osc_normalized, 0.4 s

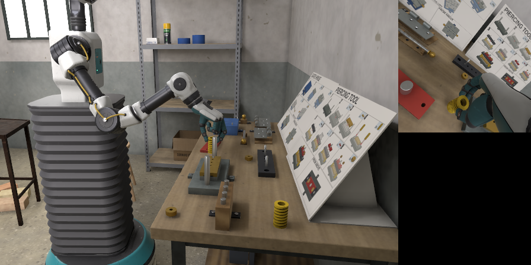R 583 -376 76, 0 0 -100, 99 -15 0, 23, tips 15 28 124, 24 66 125, 7 65 125, -10 40 61, -21 39 56. Base. Camera 555 -1431 411, -2 96 -28, 100 2 -1

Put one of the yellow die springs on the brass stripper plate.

[0.006, -0.130, 0.469, 0.000, 0.000, 0.000, 0.82, 0.000, 0.000, 0.000, 0.000, 0.000, 0.000, 0.000, 0.000, 0.000, 0.001, 0.005, -0.017, -0.003, 0.001, -0.017, 0.000, 0.000, 0.000]
